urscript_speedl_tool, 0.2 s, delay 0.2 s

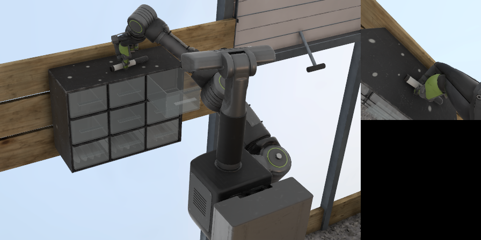R -148 871 1682, 1 100 -1, -49 2 87, 4, tips 16 36 113, 19 62 112, 7 50 63, -12 46 57, -25 44 52. Camera 2187, 2 54 84, 100 -4 0

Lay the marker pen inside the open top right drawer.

speedl(in_tool([-0.003, -0.026, -0.038, -0.05, 0.03, -0.07]), a=5)
rq_move(255)
set_thumb([0.000, 0.000, 0.000])
set_index([0.000, 0.000, 0.000])
set_middle([0.000, 0.000, 0.000])
set_ring([-0.005, 0.004, -0.004])
set_little([-0.001, 0.005, 0.001])
